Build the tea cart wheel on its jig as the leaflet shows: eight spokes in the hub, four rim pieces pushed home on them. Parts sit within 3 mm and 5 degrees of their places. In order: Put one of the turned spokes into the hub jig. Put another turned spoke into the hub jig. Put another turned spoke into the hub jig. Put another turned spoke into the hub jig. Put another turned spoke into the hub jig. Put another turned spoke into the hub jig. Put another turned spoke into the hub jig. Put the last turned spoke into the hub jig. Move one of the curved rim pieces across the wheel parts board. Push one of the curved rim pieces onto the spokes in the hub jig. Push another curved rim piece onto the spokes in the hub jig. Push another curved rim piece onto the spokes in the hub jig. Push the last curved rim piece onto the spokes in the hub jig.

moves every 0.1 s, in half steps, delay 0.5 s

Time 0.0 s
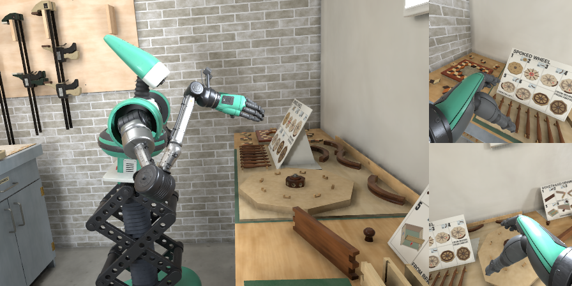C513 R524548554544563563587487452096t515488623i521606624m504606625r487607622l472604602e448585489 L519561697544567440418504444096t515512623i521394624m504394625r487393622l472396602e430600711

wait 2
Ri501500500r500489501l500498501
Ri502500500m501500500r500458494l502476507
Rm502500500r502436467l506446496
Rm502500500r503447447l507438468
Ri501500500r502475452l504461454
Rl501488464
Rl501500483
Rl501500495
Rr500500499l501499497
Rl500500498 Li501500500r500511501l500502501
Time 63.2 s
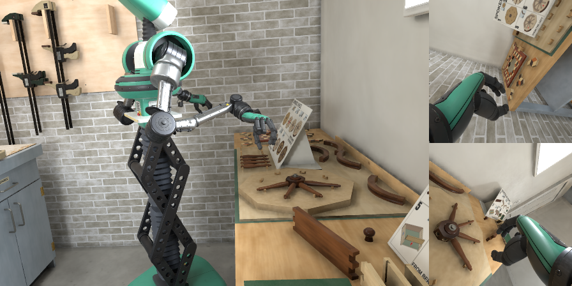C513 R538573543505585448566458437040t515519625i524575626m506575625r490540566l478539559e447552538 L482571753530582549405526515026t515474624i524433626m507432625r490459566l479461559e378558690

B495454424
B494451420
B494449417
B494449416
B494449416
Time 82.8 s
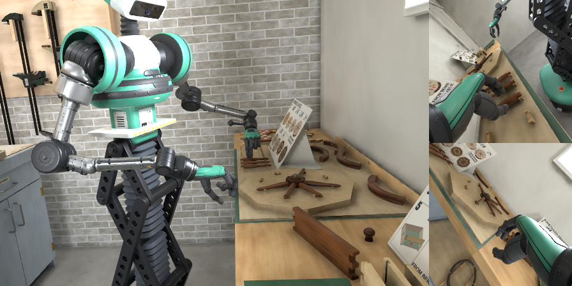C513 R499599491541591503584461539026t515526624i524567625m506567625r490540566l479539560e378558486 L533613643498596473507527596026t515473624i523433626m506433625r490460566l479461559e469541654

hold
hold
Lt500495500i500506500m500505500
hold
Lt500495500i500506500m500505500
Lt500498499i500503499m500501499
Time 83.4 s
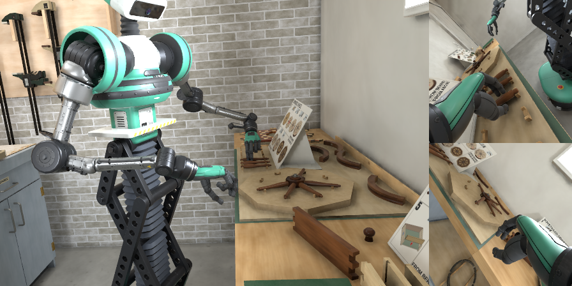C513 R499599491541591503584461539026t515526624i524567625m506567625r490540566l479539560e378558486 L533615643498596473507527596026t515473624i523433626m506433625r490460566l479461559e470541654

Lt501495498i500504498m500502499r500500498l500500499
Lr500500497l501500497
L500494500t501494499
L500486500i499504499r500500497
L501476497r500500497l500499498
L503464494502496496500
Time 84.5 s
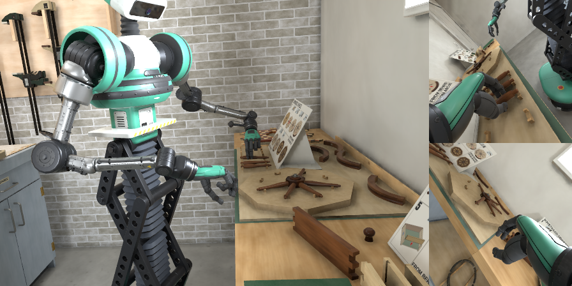C513 R499599491541591503584461539026t515526624i524567625m506567625r490540566l479539560e378558486 L534611643500597474506526596015t515469624i524438625m506438625r490460561l479460555e467540655

L516456463518476476500
L517458462519476477500
L517462462522476478500
L518464459522474478500
L519466457522474478500
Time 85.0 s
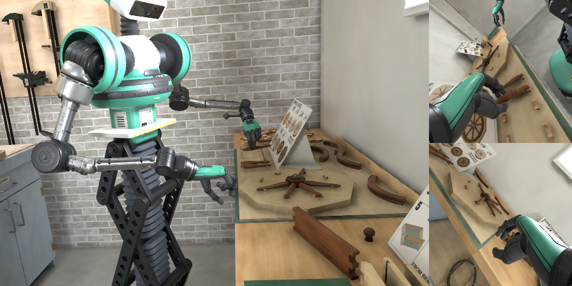C513 R499599491541591503584461539026t515526624i524567625m506567625r490540566l479539560e378558486 L537599637516598486494515599015t515469624i524438625m506438625r490459559l479459553e453539658

L518470455521476481500
L520474454522476482500
L521480453523474484500
L524484449521470485500
L524488447520468486500
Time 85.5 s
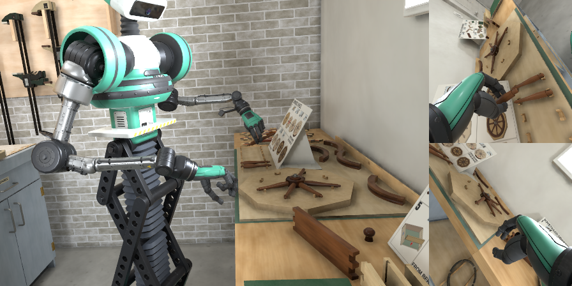C513 R499599491541591503584461539026t515526624i524567625m506567625r490540566l479539560e378558486 L542589628535593511473499596015t515468624i524438625m506438625r490459559l479459553e440539656

L524492447517466490500
L526494445513466495500
L525494444510464497500
L524496442505462497500e550552418
L522498443503460498500
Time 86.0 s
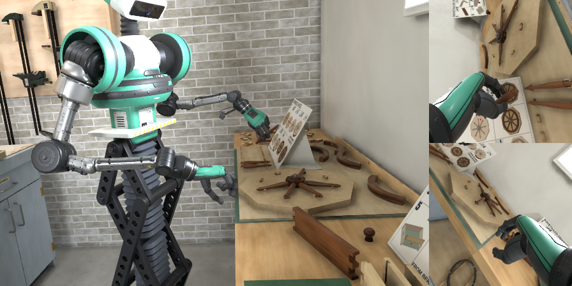C513 R499599491541591503584461539026t515526624i524567625m506567625r490540566l479539560e378558486 L548583617542583537450486586015t515468624i524438625m506438625r490459559l479459553e440544651

L521500444500460500500m500502499r499499499
L517500446500462500500
L516502447496462500500e545516430
L513504451493462500500e547508445
L511504455490464499500e545502462
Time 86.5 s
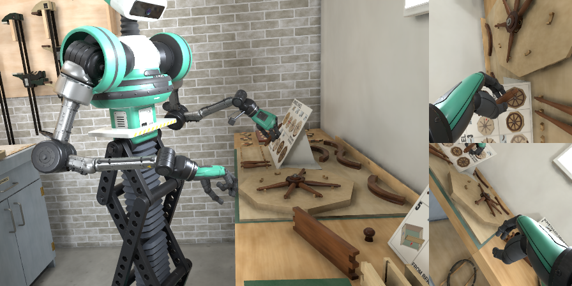C513 R499599491541591503584461539026t515526624i524567625m506567625r490540566l479539560e378558486 L554582603529577556425482564015t515468624i524438625m506438625r490459559l479459553e451558635

L508506458486466499500e541498471
L507508461480468498500e531498473
L507512464479468496500e525496479
L503516466477468497500e518498483
L503518468476470495500e514498492
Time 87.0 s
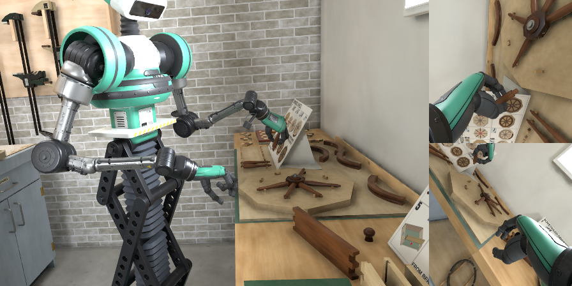C513 R499599491541591503584461539026t515526624i524567625m506567625r490540566l479539560e378558486 L557582590509579560408484535015t515469624i524438625m506439624r490458559l478459553e464564615

L501520469474472494500e507500496
L500522472474472492500e505498501
L499524470474472492500e500500500
L500526472473472490500e499500505
L497528471473472490500e492502502
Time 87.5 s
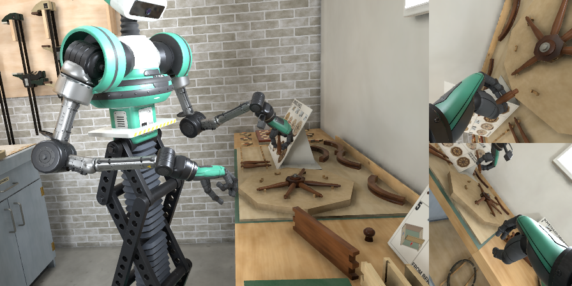C513 R499599491541591503584461539026t515526624i524567625m506567625r490540566l479539560e378558486 L558586580494589545401489509015t515469624i524438625m506439624r490458559l478459553e471563609

L496528472473474490500e487502501
L497532474475476489500e489502504
L497536479481480490500e488502507
L496538486486486492500
L498536489491492496500e490502503
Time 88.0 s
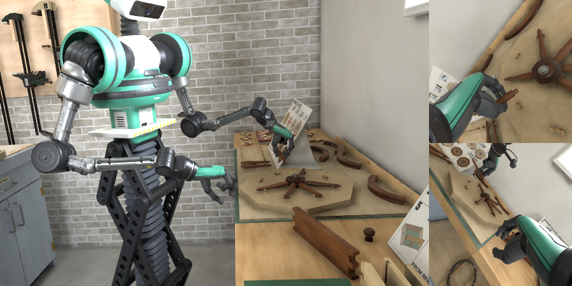C513 R499599491541591503584461539026t515526624i524567625m506567625r490540566l479539560e378558486 L558593570493598520402497483015t515469624i524438625m506439624r490458559l478459553e472563609

L500530496495496499500e501498509
L500518500
L500508500
hold
L500500500
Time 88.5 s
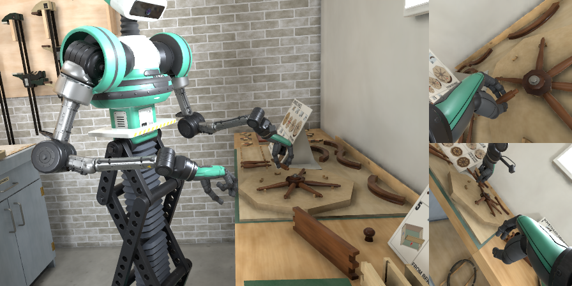C513 R499599491541591503584461539026t515526624i524567625m506567625r490540566l479539560e378558486 L558603565498600503405499468015t515469624i524438625m506439624r490458559l478459553e469564610

hold
hold
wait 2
L500498500
hold
hold
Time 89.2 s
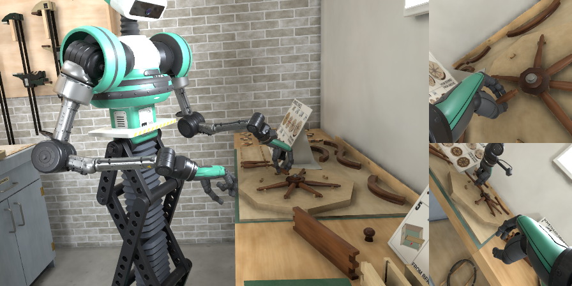C513 R499599491541591503584461539026t515526624i524567625m506567625r490540566l479539560e378558486 L558605565498600502405499467015t515469624i524438625m506439624r490458559l478459553e469564611

hold
L503508501504498500500
L504518500506496499500
L503520498
L502518496
L502510496
L501504495
L502500492
L505500488
L505500485e513498495
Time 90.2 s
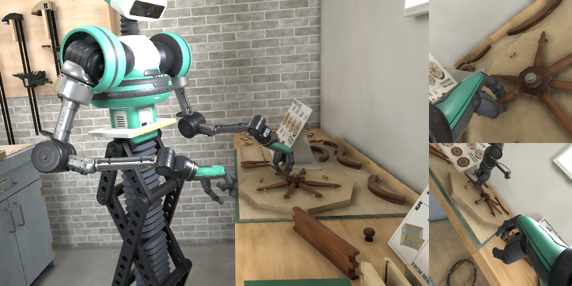C513 R499599491541591503584461539026t515526624i524567625m506567625r490540566l479539560e378558486 L558608565499600505406501466015t515469624i524438625m506439624r490458559l478459553e470564609

L506500483498500501500e519496501
L506502483497500499500e518496503
L507502484496500498500e514496501
L503502489497500499500e509498499
hold
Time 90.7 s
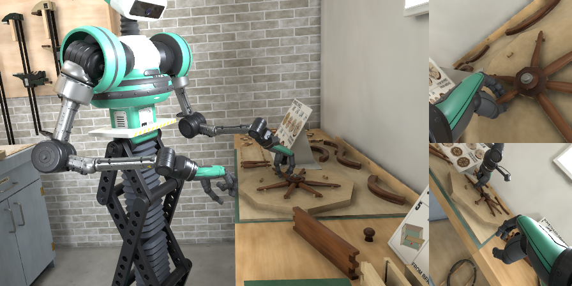C513 R499599491541591503584461539026t515526624i524567625m506567625r490540566l479539560e378558486 L559609562499600505406501466015t515469624i524438625m506439624r490458559l478459553e471563607

hold
hold
hold
L501498497t501497500i500501500m500501500
Lt501500500i501500500m500501500
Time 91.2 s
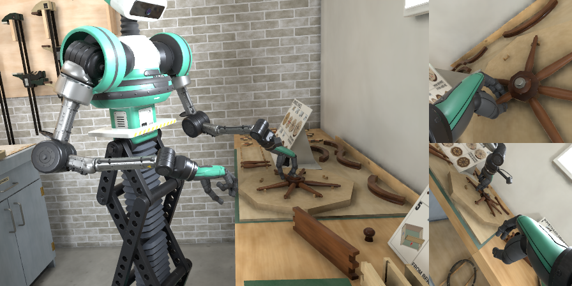C513 R499599491541591503584461539026t515526624i524567625m506567625r490540566l479539560e378558486 L560610559499600503406501466015t514469624i523439625m506439624r490458559l478459553e474563608

L501496497t500501500i500499500m500499500
Lt500502500i500498500m500498500
L500492500t500502500i499497500m500497500
L498484501t500503500i500497500m500497500
L497472506497504499500t501503500i500496500m500497500r500500502l500500502
L495462512496510500500r500500503l500500503
L492458523493516500500m500498501r500500504
L485458530488522500500
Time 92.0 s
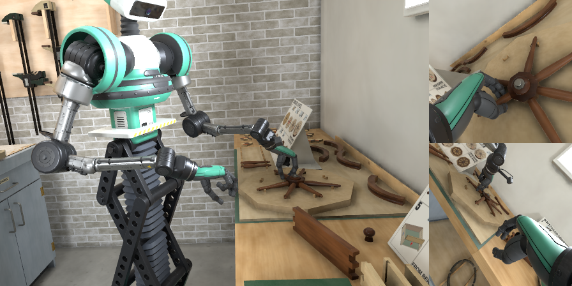C513 R499599490541591503584461539026t515526624i524567625m506567625r490540566l479539560e378558486 L561609558499600503406500466019t514471625i524436626m506437625r490458559l478459553e475563608

L483462538486528499500r500500502l500500502
L481466543484532500500r500500502
L480472546483534503500
L480476546484534505500
L482480545485536506500r500501501l501501501e485462582
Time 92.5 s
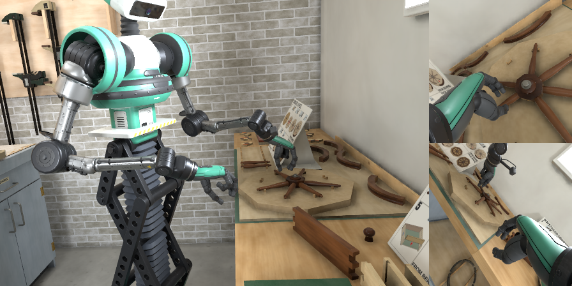C513 R499599491541591503584461539026t515526624i524567625m506567625r490540566l479539560e378558486 L559600562500600498403499476026t515474625i524433626m506433625r490458562l478459556e472562616

L482484545485536506500
L482488545488536507500r500501501
L481492548491536508500r500501501l500501501
L481496548492536507500
L481498548494536506500
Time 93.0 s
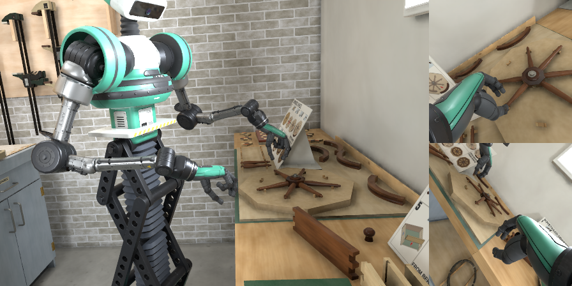C513 R499599491541591503584461539026t515526624i524567625m506567625r490540566l479539560e378558486 L553593573495599485400496506026t515474625i524432626m506433626r490458564l478460558e466556636

L482500545496538505500
L483500547498538504500
L483500547499538503500
L481498548501538502500
L480498546500540500500
